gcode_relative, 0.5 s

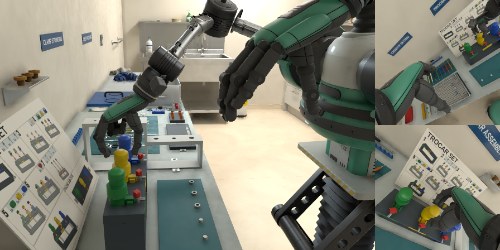R 552 -19 195, 0 0 -100, 100 -1 0, 46, tips 15 16 124, 24 77 125, 6 77 126, -10 41 64, -22 40 58. L 324 276 377, 0 0 -100, -100 0 0, 96, tips 15 12 123, 21 -106 124, 4 -106 125, -13 -107 122, -28 -104 102. Base. Camera 476 653 483, -11 -94 -32, -99 11 2

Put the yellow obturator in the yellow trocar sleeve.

T1 G91 G1 X-47.6 Y-0.9 Z64.6 A0.0 B0.0 C0.0 S45.9
T1 M100 (ring) 0.0 -1.0 0.5
T1 M100 (little) 0.4 -1.1 2.0
